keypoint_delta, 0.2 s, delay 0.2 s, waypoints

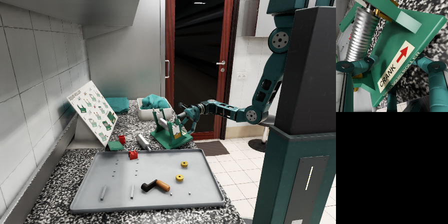R 61 468 1030, -64 68 -35, 61 73 32, 62, tips 0 -37 152, 35 20 154, -35 20 153. Base. Camera 1358, 0 33 94, 100 -1 0

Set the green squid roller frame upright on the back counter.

R496502498514523507501497502t500500500i493496499m507496498 B500500500
